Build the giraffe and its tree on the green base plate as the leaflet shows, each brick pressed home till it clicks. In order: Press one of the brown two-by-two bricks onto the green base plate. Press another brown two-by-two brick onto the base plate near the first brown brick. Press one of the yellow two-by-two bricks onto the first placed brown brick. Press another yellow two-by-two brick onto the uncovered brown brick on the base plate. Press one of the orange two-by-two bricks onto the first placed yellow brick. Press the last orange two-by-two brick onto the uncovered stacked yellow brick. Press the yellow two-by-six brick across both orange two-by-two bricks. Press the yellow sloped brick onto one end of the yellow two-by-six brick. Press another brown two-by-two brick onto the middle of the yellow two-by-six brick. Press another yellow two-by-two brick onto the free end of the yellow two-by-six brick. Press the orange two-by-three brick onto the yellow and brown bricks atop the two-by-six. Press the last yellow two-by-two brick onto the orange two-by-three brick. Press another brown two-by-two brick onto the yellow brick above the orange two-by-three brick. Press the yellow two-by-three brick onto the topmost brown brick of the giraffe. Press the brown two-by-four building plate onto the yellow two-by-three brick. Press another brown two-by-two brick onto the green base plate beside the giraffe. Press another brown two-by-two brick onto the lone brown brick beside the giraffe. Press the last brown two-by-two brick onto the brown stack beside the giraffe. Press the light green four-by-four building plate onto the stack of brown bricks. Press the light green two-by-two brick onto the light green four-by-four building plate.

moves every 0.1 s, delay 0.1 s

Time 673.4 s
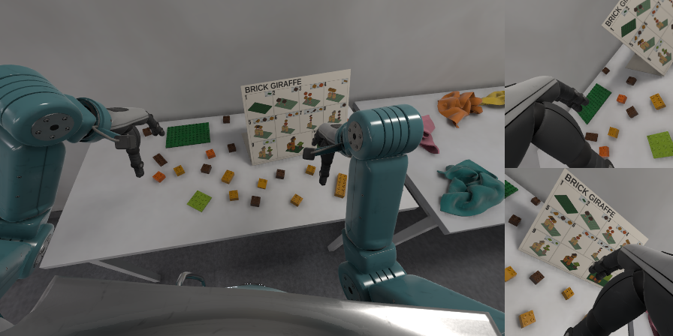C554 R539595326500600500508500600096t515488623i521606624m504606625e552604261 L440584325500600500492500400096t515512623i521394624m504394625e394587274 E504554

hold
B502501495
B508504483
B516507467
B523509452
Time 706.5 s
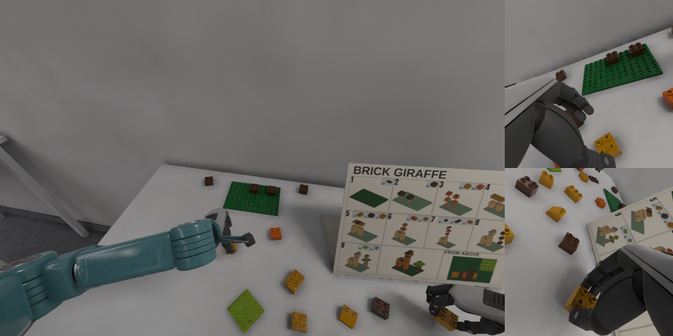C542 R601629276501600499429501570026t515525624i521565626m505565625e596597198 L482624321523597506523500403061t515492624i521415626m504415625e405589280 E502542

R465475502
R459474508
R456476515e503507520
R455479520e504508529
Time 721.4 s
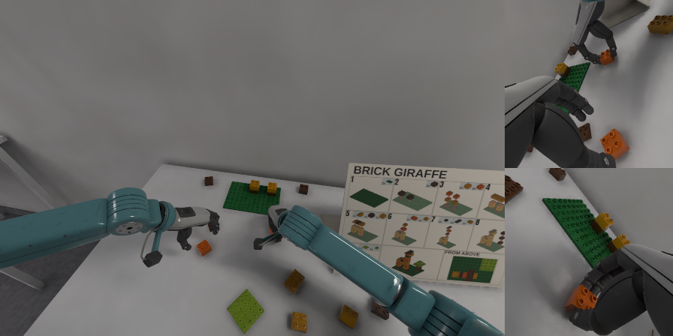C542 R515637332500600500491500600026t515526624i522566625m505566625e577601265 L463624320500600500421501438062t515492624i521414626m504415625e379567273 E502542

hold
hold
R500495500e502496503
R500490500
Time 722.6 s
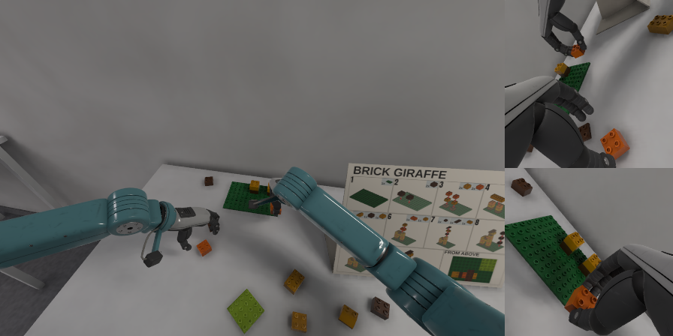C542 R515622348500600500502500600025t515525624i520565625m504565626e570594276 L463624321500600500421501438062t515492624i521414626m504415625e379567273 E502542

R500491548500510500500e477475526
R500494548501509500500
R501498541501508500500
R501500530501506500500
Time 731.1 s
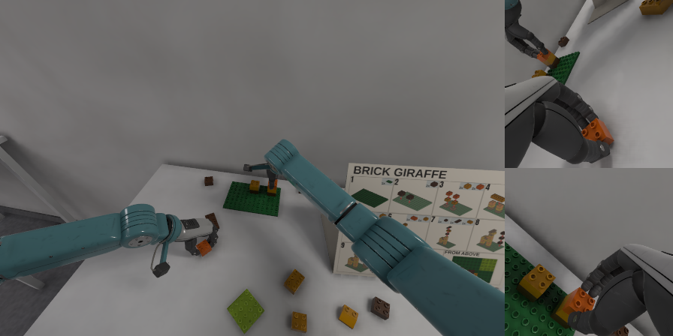C542 R516623374497600502518499598035t515520625i519570626m504571625e555581289 L463636321500600500421500438028t515477626i521434626m504433626e381572273 E502542

R499465491500493500500t500492500m500510500 Lt503466488i499518493m500511496
R503460483500490499500 Lt504463485i499522492m500513495
R508457476500488499500 Lt504465486
R514460469500488500500 Lm501513495
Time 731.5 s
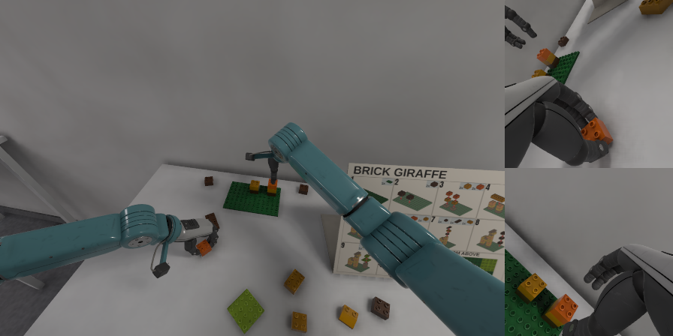C542 R515611371497600502510498599061t515509625i521584626m504584625e560579290 L463636320500600500421500438025t515474625i521434625m504434626e381572273 E502542

R519465464499488500500e535500494
R524470461499487499500
R527474460499487499500
R529479459499488500500
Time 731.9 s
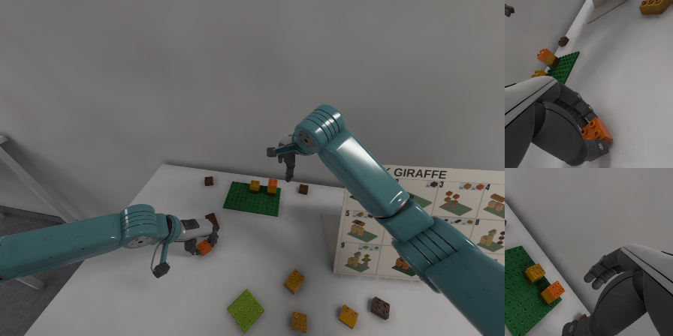C542 R522595358498600502493498600062t515508625i521585626m504585625e574580287 L463636320500600500421500438025t515474625i521434625m504433626e381572273 E502542

R530482458499488500500
R531485458499487499500
R532487458499487499500
R534490458499488500500
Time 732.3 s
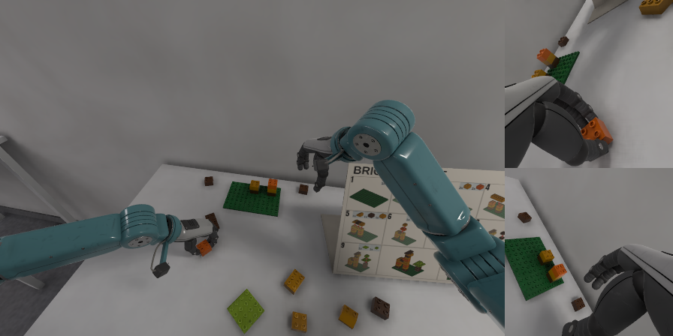C542 R535585338498600502472497596062t515508625i521585626m504585625e590581280 L463637320500600500421500438025t515474625i521434625m504433626e381572273 E502542

R535492458499488500500e547489467
R535494458498487499500e549484462
R535496458498487499500e544486457
R535499458499488500500
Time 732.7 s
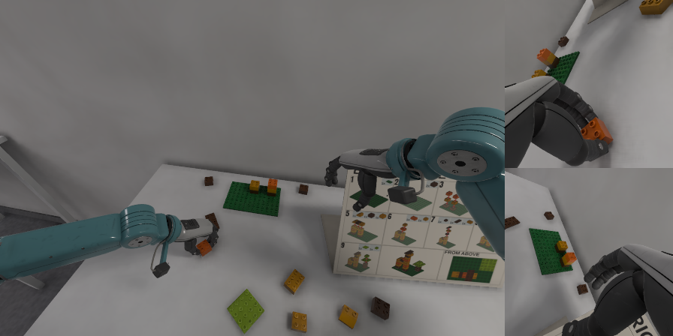C542 R547582323499600502458498591062t515508625i521585626m504585625e608578266 L463637320500600500421500438025t515474625i521434625m504433626e381571273 E502542

R536500458499488500500
R536501458499487500500e526492440
R536503459499487500500e511505443
R537505460499488500500e500514446
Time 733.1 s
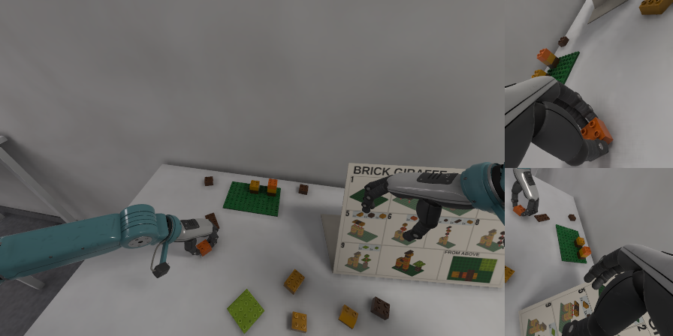C542 R562581305499600501442499581062t515508625i521585626m504585625e622573242 L463636320500600500421500438025t515474625i521434625m504433626e381572273 E502542

R537507460499488499500e492520452
R538509460499490499500e487519453
R538512461498493500500e488511449
R538514461498496500500e488503445
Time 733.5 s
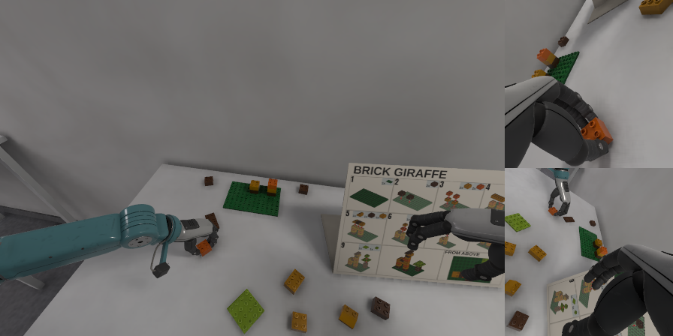C542 R579583285500600501427499568062t515508625i521585626m504585625e619582221 L463636320500600500421500438025t515474625i521434625m504433626e381571273 E502542

R538516462e486497443
R538518464e483496447
R537522465e480495451
R537526467e480493455
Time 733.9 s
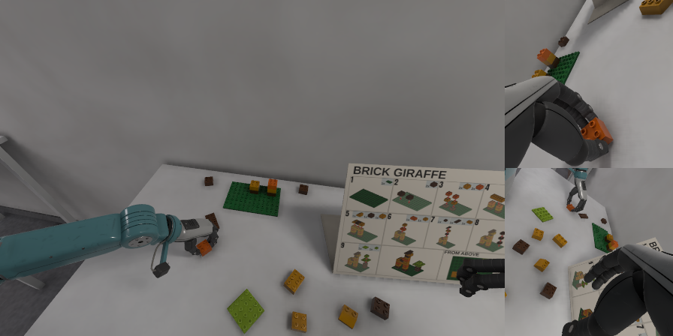C542 R592589271499600500424499565062t515508625i521585626m504585625e612582198 L463637321500600500421500438025t515474625i521434625m504433626e381572273 E502542

R536529469e481491462
R534533472e482497473
R532538477500501499500e483503483
R528543483
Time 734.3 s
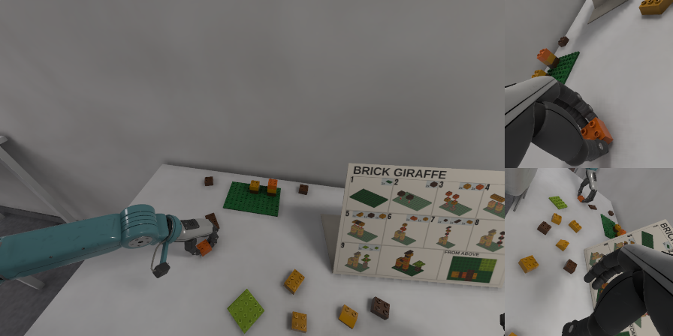C542 R609602256499600500425499566062t515508625i521585626m504585625e604580183 L463637321500600500421500438025t515474625i521434625m504433626e381572273 E502542

R523545489
R516540495
R509532499
R504518501
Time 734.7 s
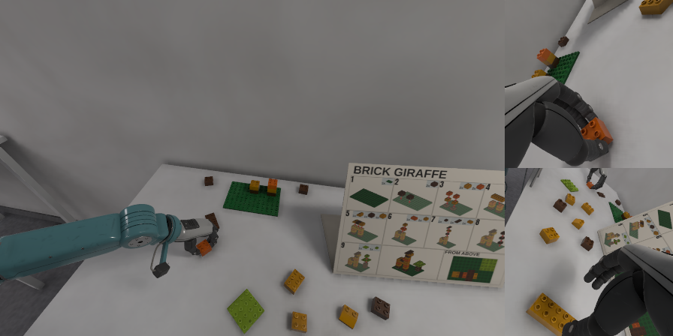C542 R618620251499600500425499566062t515508625i521585626m504585625e599583181 L463636320500600500421500438025t515474625i521434625m504433626e381571273 E502542

hold
hold
hold
hold
L500495500
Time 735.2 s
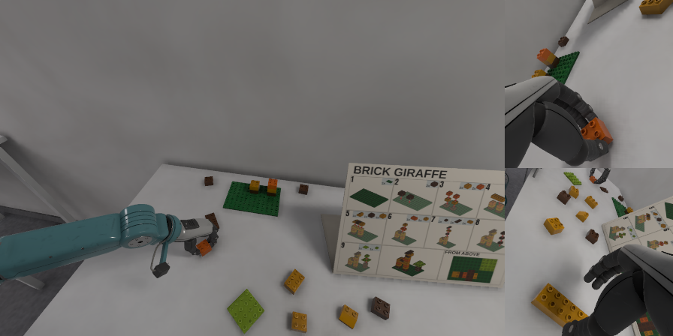C542 R619624251500600500425500566062t515508625i521585626m504585625e599584182 L463636320500600500421500438025t515474625i521434625m504433626e381571273 E502542

L500490500
L500483500
L501480502500499500500
L508481512500495500500
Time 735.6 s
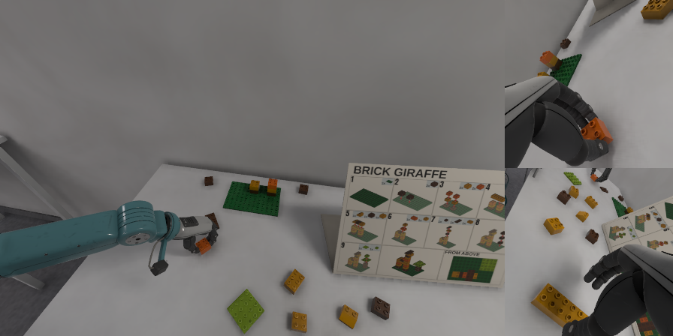C542 R619624251500600500425500566062t515508625i521585626m504585625e599584182 L463632320500600500421500438025t515474625i521434625m504433626e381570273 E502542

L515484523500491500500
L522486534500488500500
L526486540500486500500
L528487542500485500500
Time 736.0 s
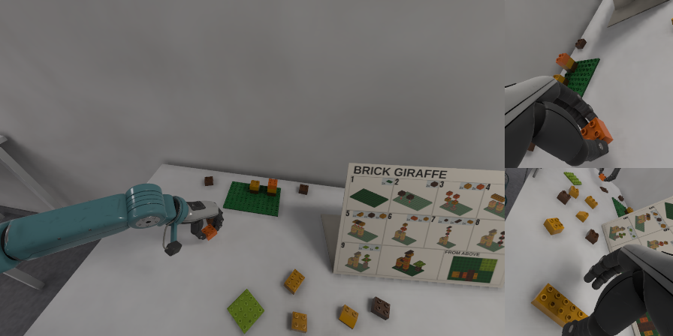C542 R619624251500600500425500566062t515508625i521585626m504585625e599584182 L469625329500600500429500430025t515474625i521434625m504433626e386571279 E502542

L529488543500484500500e540501529
L529490543501484500500e542499528
L529491543501485500500
L528494543501485500500
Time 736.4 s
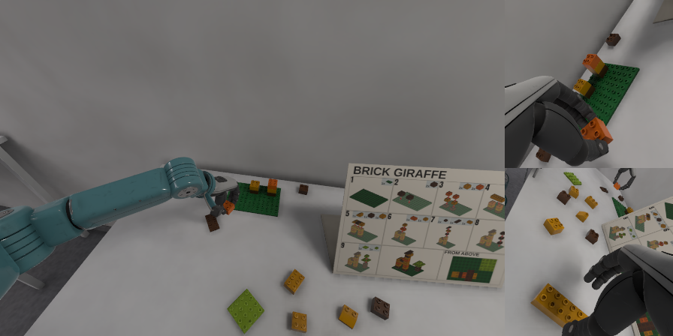C542 R619624251500600500425500566062t515508625i521585626m504585625e599584182 L479621345500600499444500417025t515474625i521434625m504433626e403572292 E502542

L528494544501484500500
L529497544501484500500
L529499543501485500500
L524500537501488501500
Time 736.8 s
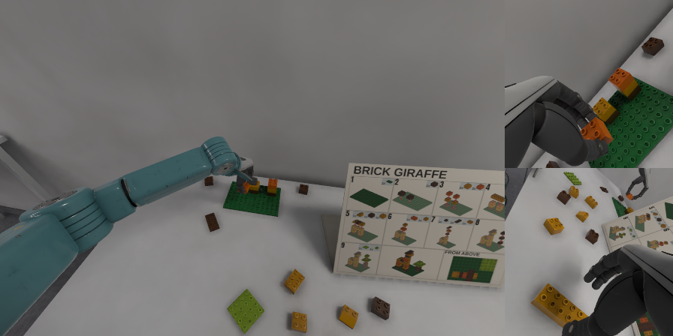C542 R619624251500600500425500566062t515508625i521585626m504585625e599584182 L492618363501600500464500407025t515474625i521434625m504433626e425570300 E502542

L517501527501491500500
L508502515501495500500
L502501506501498500500
Lt504467487
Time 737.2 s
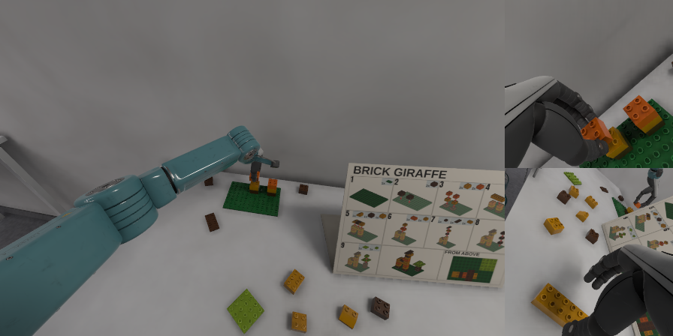C542 R619624251500600500425500566062t515508625i521585626m504585625e599584182 L501618377500600500480500402025t515474625i521434625m504433626e443566302 E502542

hold
hold
L500507499501501501500
L501513499501502501500
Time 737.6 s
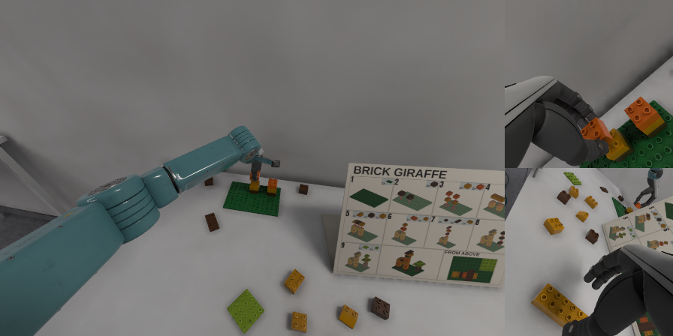C542 R619624251500600500425500566062t515508625i521585626m504585625e599584182 L501618377500600500480500402025t516474625i521434625m504434626e443566302 E502542

L501513499
L501509500
L500508500
L500507500
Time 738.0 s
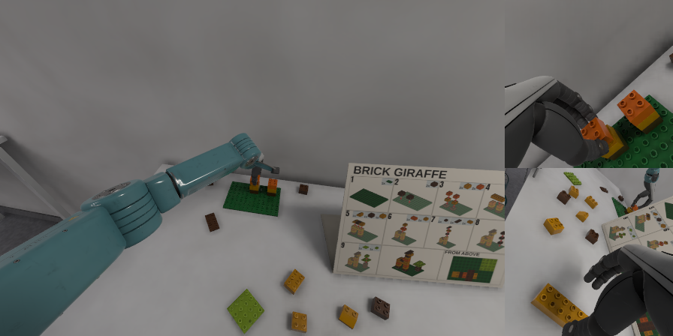C542 R619624251500600500425500566062t515508625i521585626m504585625e599584182 L501623377499600501479501402025t516474625i521434625m504434626e444568301 E502542

L499507499
L499508499
L498510499499500500500
L497512498
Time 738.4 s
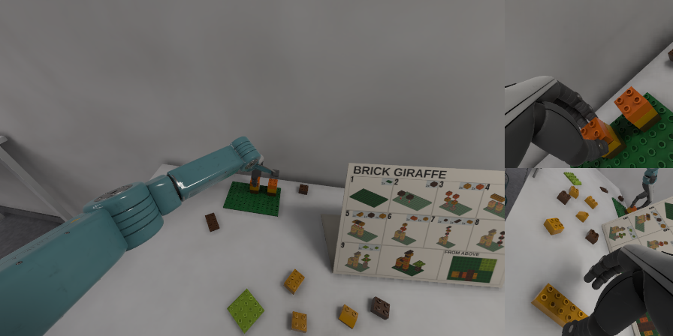C542 R619624251500600500425500566062t515508625i521585626m504585625e599584182 L501625377500600502479501402025t515474625i521434625m504433625e445569301 E502542

hold
hold
R501518500t500503500i500498500m500497500 L499504499t503474492i499517495m500510497
R501533500t500509500i500493500m500492500 L500500500t501491498i500506499m500504499
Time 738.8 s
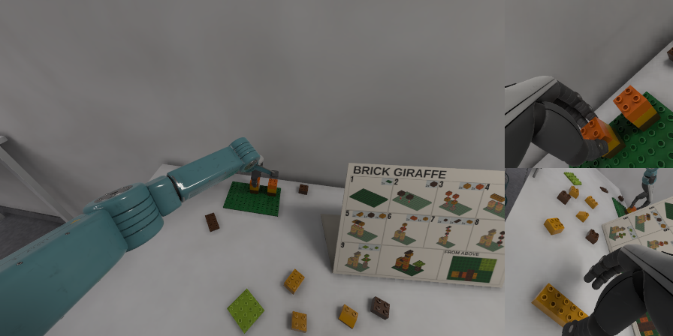C542 R619624251500600500425500566062t515508625i521585626m504585625e599584182 L501626377500600501478501402025t515474624i521434625m504433625e445570301 E502542

R500532500t500512500i500489500m500488500 L500499500t500501500i500499500m500499500
R500521500t500511500i500489500m500488500 L500498500t500501500i500499500
R500510500t500510500i500487500m500488500 L500497500t500501500i500498500m500498500
R500503500t500510500i500487500m500488500 L500494500t500501500i500498500m500498500
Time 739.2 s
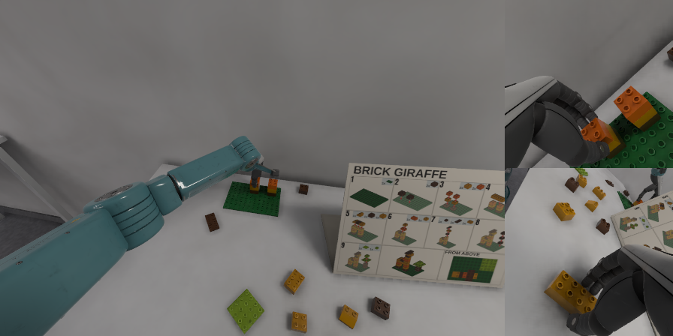C542 R620636251500600500425500566038t515520625i521574626m504572625e597587183 L501625376499600500479500402030t515476625i521432626m504432626e445569301 E502542

Rt500511500i500493500m500495500 L500487500t500505499i500495499m500495499e496492504
Rt500501499m500499499 L497480500t500510499i500490499m500490499
Rt501513496i500491497m501496498 L486478498t500512500i500488500m500488500
Rt503525491i499482494m501491496 L471481496
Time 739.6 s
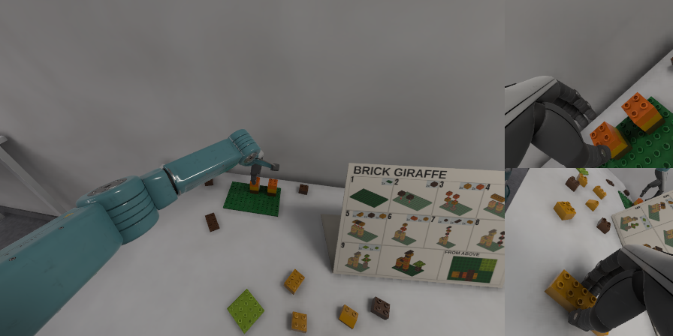C542 R620637251500600500425500566029t515524625i521567626m504567626e596587183 L501619376499600501479500402044t515483624i521424625m504424625e443567302 E502542

Rt504534487i499478491m501488495 L457482495t500504500
L450481494
Rt504533487i499477491m500487495 L447482493e449494493
L446484493
